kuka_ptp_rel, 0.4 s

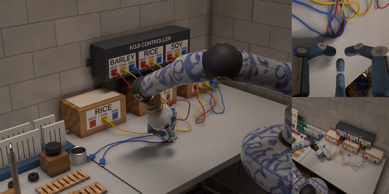R joints -79 66 -59 96 27 58 154, 462 182 855, 8 -53 -84, -76 -58 30, 21, tips 0 -18 133, 16 9 133, -16 9 132. Torso joints 534. Base. Camera -500 1107 1548, 70 -60 -38, -65 -76 -1

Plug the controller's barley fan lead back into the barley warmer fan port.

PTP_REL {A1 -0.40, A2 -0.78, A3 -0.36, A4 1.22, A5 -0.42, A6 -0.97, A7 -1.00}
GRIP(20.8)
